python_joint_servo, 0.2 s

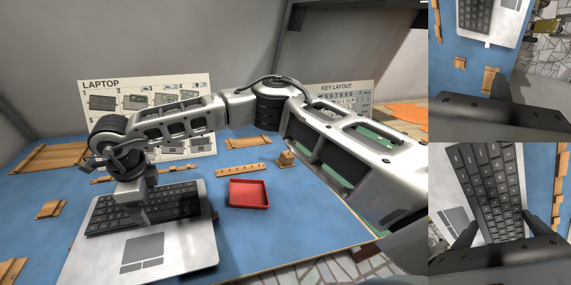R joints 91 1 -97 90 -89 83 4, 376 75 54, 0 0 -100, 100 -9 0, 97. L joints 126 79 -101 133 -68 103 -40, 288 289 196, 0 0 -100, -100 9 0, 0. Torso joints 300. Base. Head -17 39. Camera 122 -25 422, 74 -23 -63, -29 -96 0
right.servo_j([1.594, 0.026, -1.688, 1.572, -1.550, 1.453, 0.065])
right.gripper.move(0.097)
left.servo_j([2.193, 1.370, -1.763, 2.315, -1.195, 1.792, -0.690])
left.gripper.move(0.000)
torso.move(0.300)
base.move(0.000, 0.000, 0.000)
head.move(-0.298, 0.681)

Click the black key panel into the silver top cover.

right.servo_j([1.577, 0.021, -1.703, 1.566, -1.568, 1.437, 0.074])
right.gripper.move(0.087)
